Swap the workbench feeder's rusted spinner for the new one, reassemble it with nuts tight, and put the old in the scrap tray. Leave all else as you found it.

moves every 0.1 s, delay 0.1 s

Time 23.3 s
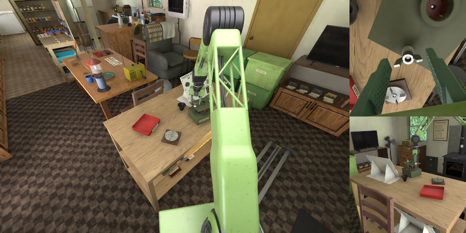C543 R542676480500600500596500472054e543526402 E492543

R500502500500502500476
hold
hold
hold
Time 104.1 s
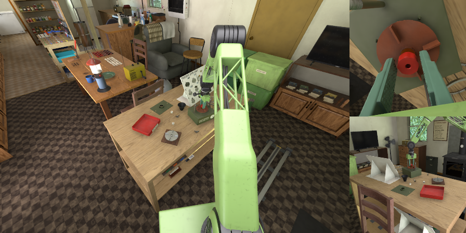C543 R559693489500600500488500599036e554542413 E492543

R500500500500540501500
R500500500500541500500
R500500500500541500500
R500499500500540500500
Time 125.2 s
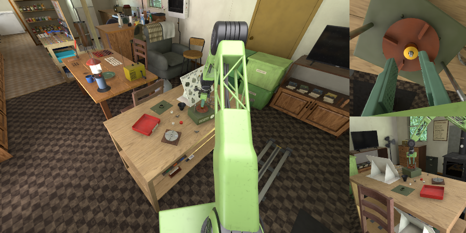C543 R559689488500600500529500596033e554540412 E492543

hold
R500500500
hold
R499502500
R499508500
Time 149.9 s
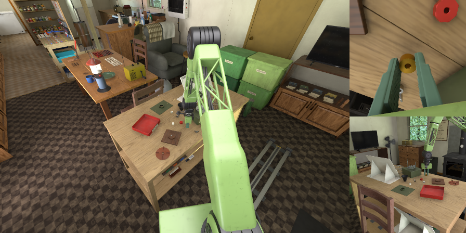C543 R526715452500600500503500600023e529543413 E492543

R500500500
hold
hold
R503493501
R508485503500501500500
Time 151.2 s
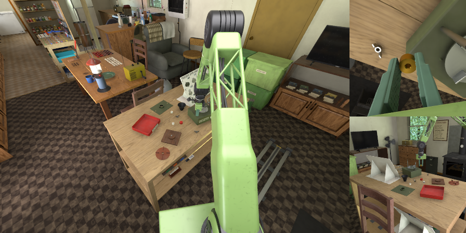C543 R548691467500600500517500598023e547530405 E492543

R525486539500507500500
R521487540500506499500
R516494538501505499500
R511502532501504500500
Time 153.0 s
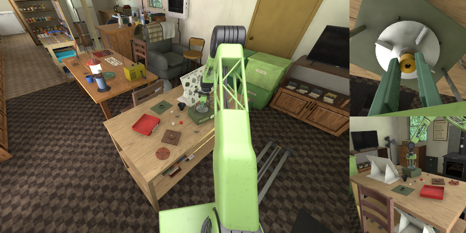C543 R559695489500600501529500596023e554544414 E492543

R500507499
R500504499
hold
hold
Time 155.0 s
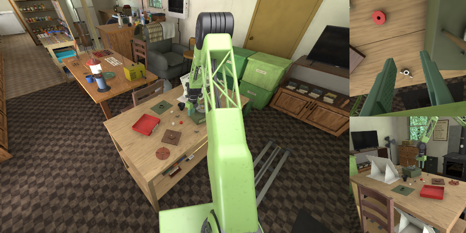C543 R528696465500600500579500562037e533533407 E492543

R462534506500514501500
R472539507500508500500
R482535507500504500500
R490527504500502500500
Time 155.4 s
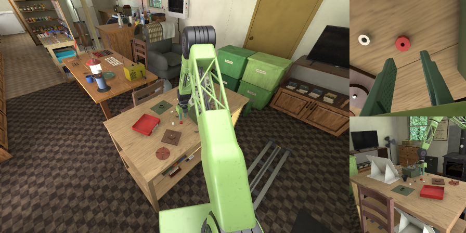C543 R515711468500600499587500549037e523546414 E492543

R496515502501501500500
R499506501
hold
hold
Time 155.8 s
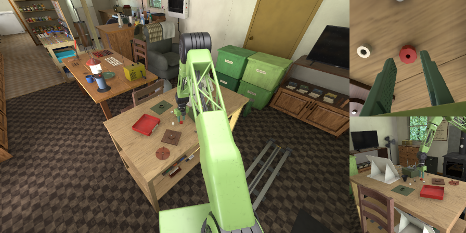C543 R514715468500600500588500548037e521549416 E492543

hold
R500507500
R500515500
R500518500
R500515500500499501500
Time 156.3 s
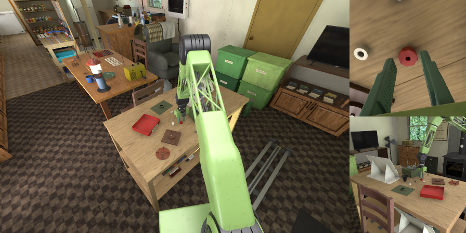C543 R514720468500600500588500548037e521553418 E492543

R500509500
R500503500500500500500
R500499499
R500499499500500500478
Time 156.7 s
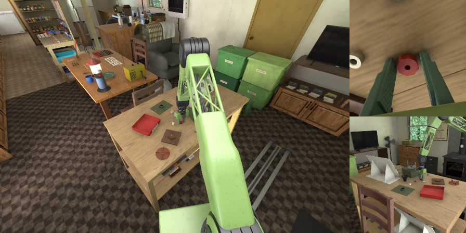C543 R514723468500600500587500549037e521555419 E492543

hold
hold
hold
hold
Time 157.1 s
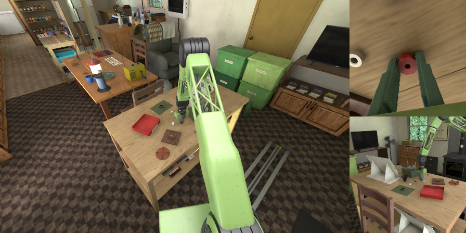C543 R514723468500600500587500549025e521555419 E492543

hold
R500499500
R500493500
R500486500
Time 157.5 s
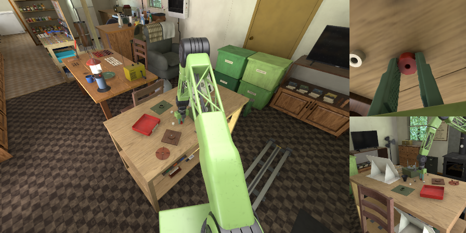C543 R514722468500600500587500549024e521554418 E492543

R500483500
R500485500
R500490501
hold
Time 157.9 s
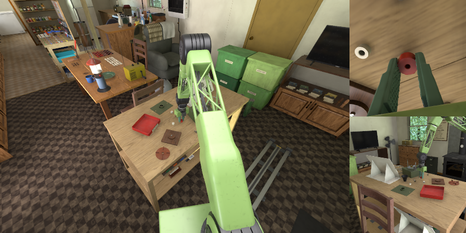C543 R514716468500600500587500549024e522549416 E492543

hold
hold
R501492502500498500500
R502482506500496500500
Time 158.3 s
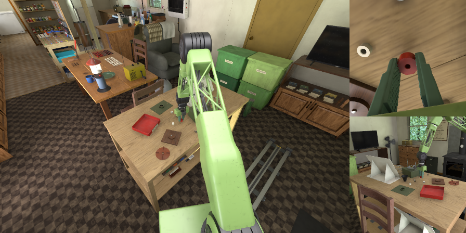C543 R514715468500600500587500549024e522548415 E492543

R504469510500494500500
R506460515500491500500
R509461522500482500500
R513469528500473500500
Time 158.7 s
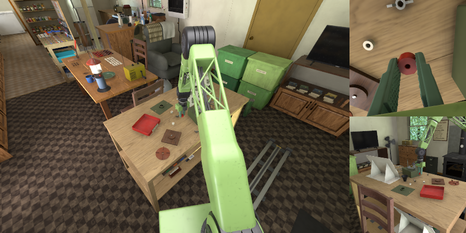C543 R516700474500600500580500560024e525540411 E492543

R516482528500467500500
R518490525500463500500
R518493522500462500500
R518494518501462500500
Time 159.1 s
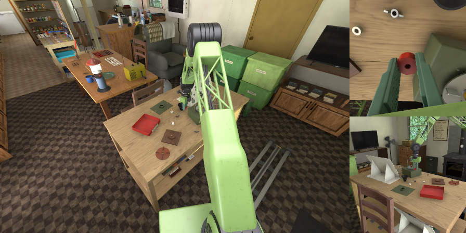C543 R523693486500600499539501592024e531541412 E492543

R520494514501463500500
R520494511500464500500
R520494509500464500500
R522494507501464500500
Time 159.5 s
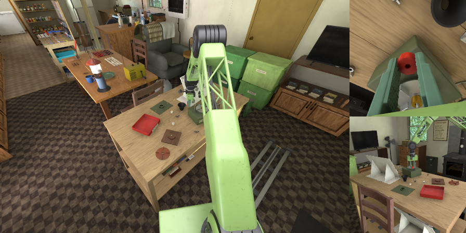C543 R532690491499600499483500599024e537542413 E492543

R524494504501464500500
R525494502500464499500
R528493499500464499500
R532491495500464500500
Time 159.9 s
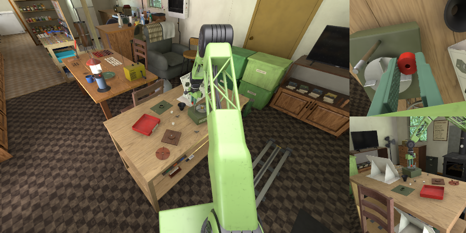C543 R542687493500600500434500575024e544540412 E492543

R535494491500465500500
R536500489500467500500
R527507492500476500500
R513513496500489500500
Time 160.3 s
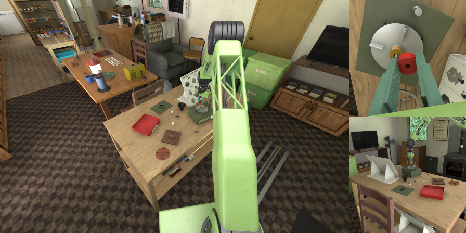C543 R557686489500600500406500533024e553538411 E492543

R503513499
hold
R500500500500500500500
hold
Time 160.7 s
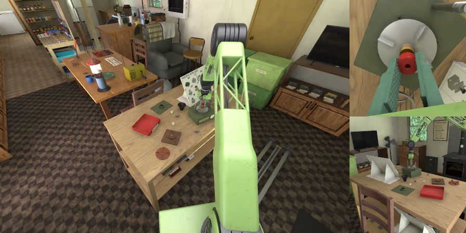C543 R559690489500600500404500528024e554540412 E492543

hold
R500502500
R500505500
R500507500
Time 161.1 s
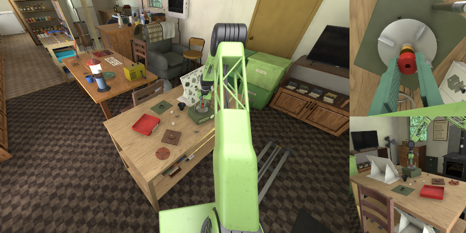C543 R559690489500600500404500528024e554541413 E492543

R501507500
R500505500
hold
R500501501500510500500
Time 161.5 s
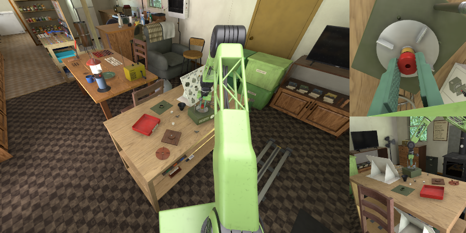C543 R559693489500600500404500528024e554542413 E492543

R500502501500526500500
R500502501500537500500
R500502501500540500500
R500502501500540500500
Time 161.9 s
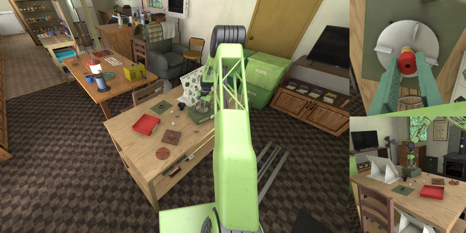C543 R559693489500600500423500564024e554542413 E492543

R500502501500540500500
R500502501500540500500
R500502500500540500500
R500502500500540500500
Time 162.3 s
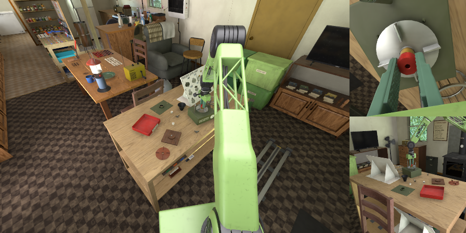C543 R559693489500600500473500596024e554542413 E492543

R500502500500540500500
R500502500500540500500
R500502500500540500500
R500502500500540500500
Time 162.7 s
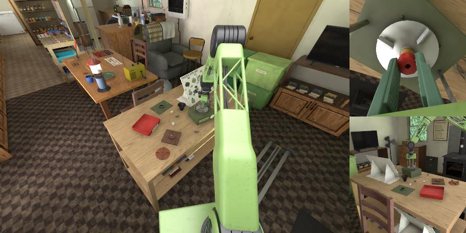C543 R559693489500600500533500594024e554542413 E492543

R500502500500540500500
R500502500500540500500
R500502500500540500500
R500502500500540500500
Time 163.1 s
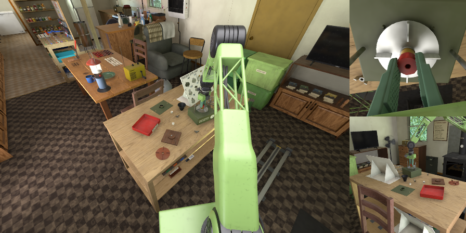C543 R559693489500600500581500559024e554542413 E492543

R500502500500540500500
R500502500500539500500
R500502500500539500500
R500502500500540500500
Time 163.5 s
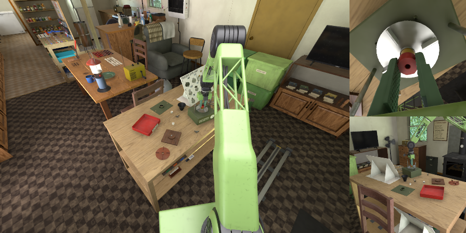C543 R559693489500600500600500503024e554542413 E492543

R500502500500540500500
R500502500500540500500
R500502500500540500500
R500502500500540500500
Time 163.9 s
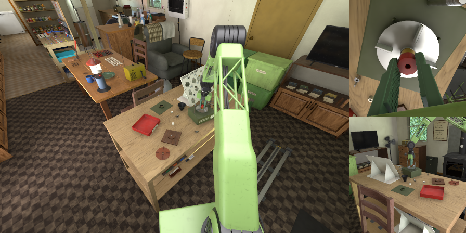C543 R559693489500600500584500445024e554542413 E492543

R500502500500540500500
R500502500500540500500
R500502500500540500500
R500502500500540500500
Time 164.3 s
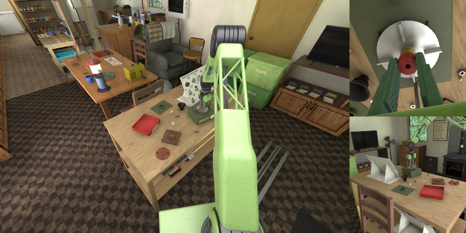C543 R559693489500600500538500407024e554542413 E492543

R500502500500540500500
R500502500500540500500
R500502500500540500500
R500502500500540500500
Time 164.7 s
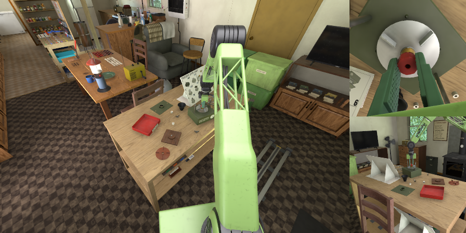C543 R559693489500600500478500402024e554542413 E492543

R500502500500540500500
R500502500500540500500
R500502500500540500500
R500502501500540500500
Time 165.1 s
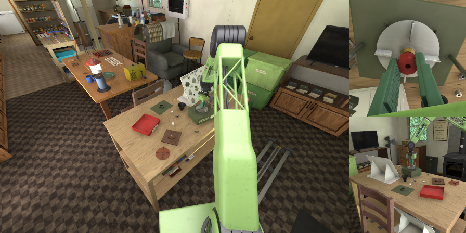C543 R559693489500600500426500432024e554542413 E492543

R500502501500540500500
R500502501500540500500
R500502501500529500500
R500502501500513500500
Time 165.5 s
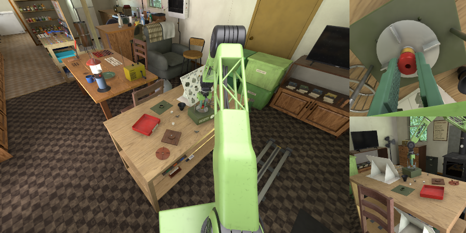C543 R559693489500600500401500484024e554542413 E492543

hold
hold
R500502501500500500512
hold
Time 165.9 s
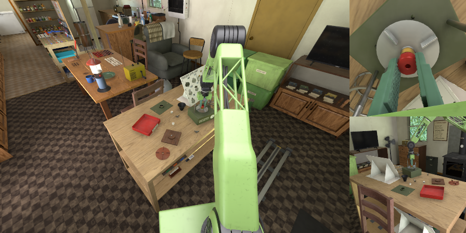C543 R559693489500600500401500490024e554542413 E492543

hold
hold
R500499500500497500500
R500500500500482500500
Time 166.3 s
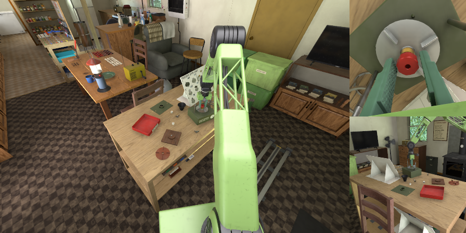C543 R559693489500600500401500489036e554543414 E492543

R500500500500467500500
R500500500500461500500
R500500500500461500500
R500500499500461501500
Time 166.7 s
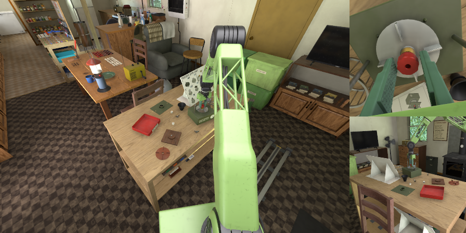C543 R559693489500600500417500444036e554543413 E492543

R500500500500461501500
R500500500500461500500
R500500500500461500500
R500500500500461500500
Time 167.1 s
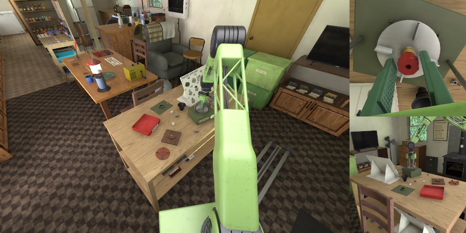C543 R559693489500600500464500407036e554543413 E492543

R500500500500461500500
R500500500500461500500
R500500500500461500500
R500500500500461500500
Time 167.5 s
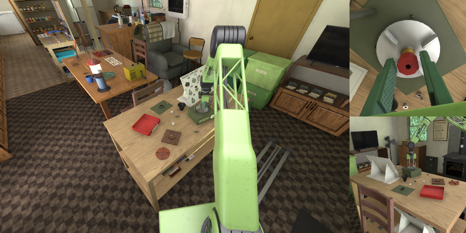C543 R559693489500600500523500403036e554543413 E492543

R500500500500461500500
R500500500500461500500
R500500500500460500500
R500500500500460500500
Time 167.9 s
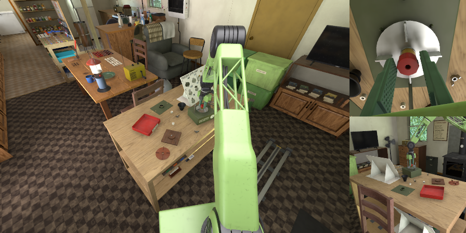C543 R559693489500600500574500433036e554542413 E492543

R500500500500461500500
R500500500500461500500
R500500500500461500500
R500500500500461500500
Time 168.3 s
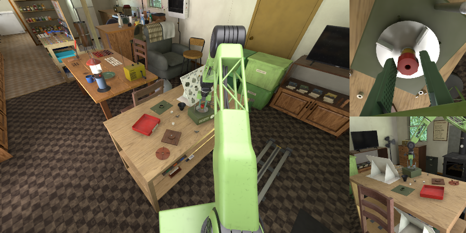C543 R559693489500600500599500487036e554542413 E492543

R500500500500461500500
R500500500500461500500
R500500500500461500500
R500500500500461500500
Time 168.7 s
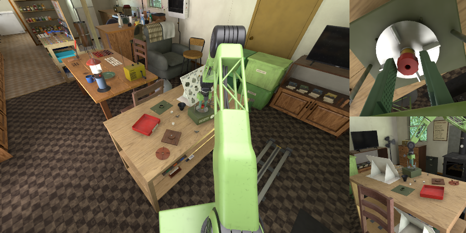C543 R559693489500600500589500546036e554542413 E492543

R500500500500461500500
R500500500500461500500
R500500500500461500500
R500500500500461500500
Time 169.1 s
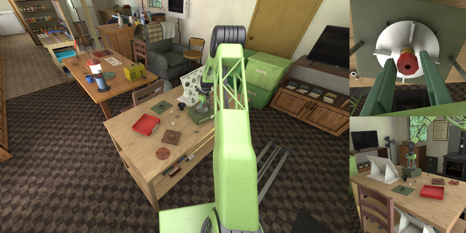C543 R559693489500600500547500588036e554542413 E492543

R500500500500461500500
R500500500500461500500
R500500500500461500500
R500500500500461500500
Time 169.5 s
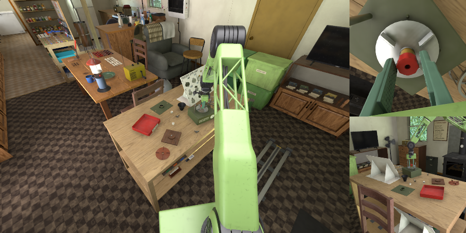C543 R559693489500600500489500599036e554542413 E492543

R500500500500460500500
R500500500500460500500
R500500500500462500500
R500500500500473500500
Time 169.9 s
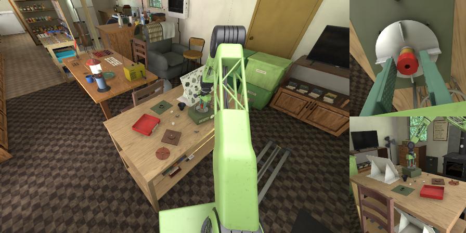C543 R559693489500600500434500575036e554542413 E492543

R500500500500489500500
hold
R500500500500500500479
hold
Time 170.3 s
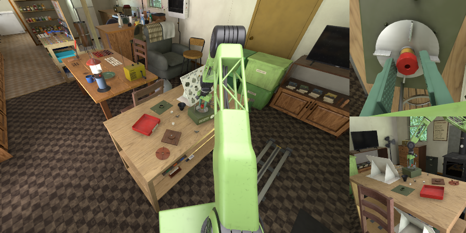C543 R559693489500600500422500563036e554542413 E492543

hold
hold
hold
hold
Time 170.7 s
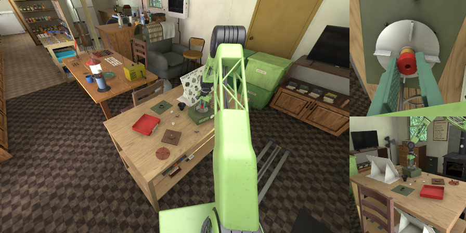C543 R559693489500600500422500563024e554542413 E492543

R500500500500501500500
R500500500500512500500
R500500500500528500500
R500500500500537500500
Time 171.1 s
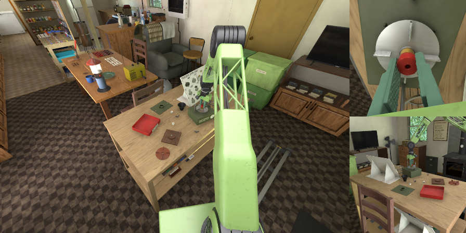C543 R559693489500600500431500573024e554542413 E492543

R500500500500539500500
R500500500500539500500
R500500500500539500500
R500500500500540500500
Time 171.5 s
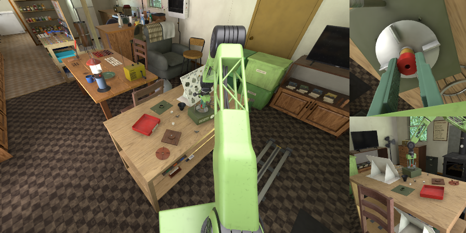C543 R559693489500600500484500599024e554542413 E492543

R500500500500540500500
R500500500500539500500
R500500500500539500500
R500500500500539500500
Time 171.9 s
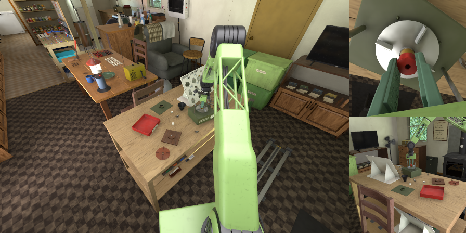C543 R559693489500600500544500590024e554542413 E492543

R500500500500539500500
R500500500500539500500
R500500500500539500500
R500500500500539500500
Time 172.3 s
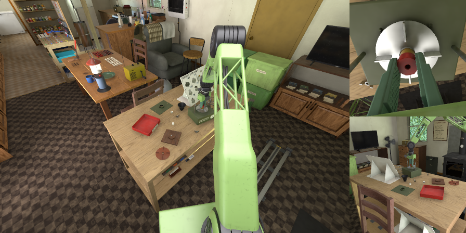C543 R559693489500600500587500549024e554542413 E492543

R500500500500540500500
R500500500500540500500
R500500500500539500500
R500500500500539500500
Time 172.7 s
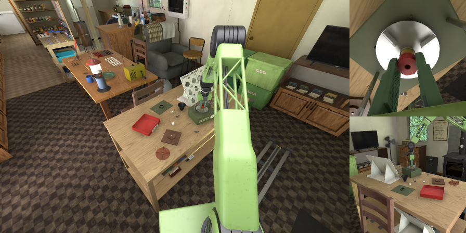C543 R559693489500600500600500491024e554542413 E492543

R500500500500539500500
R500500500500539500500
R500500500500539500500
R500500500500539500500
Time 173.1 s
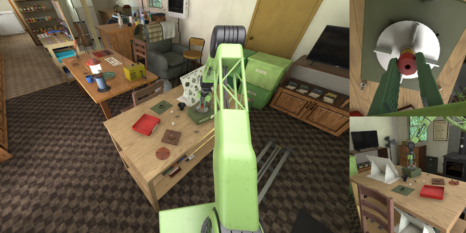C543 R559693489500600500577500436024e554542413 E492543

R500500500500539500500
R500500500500540500500
R500500500500540500500
R500500500500539500500
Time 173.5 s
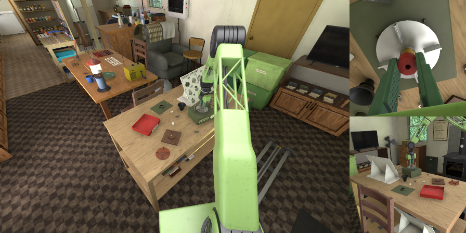C543 R559693489500600500526500404024e554543413 E492543

R500500500500539500500
R500500500500539500500
R500500500500539500500
R500500500500539500500
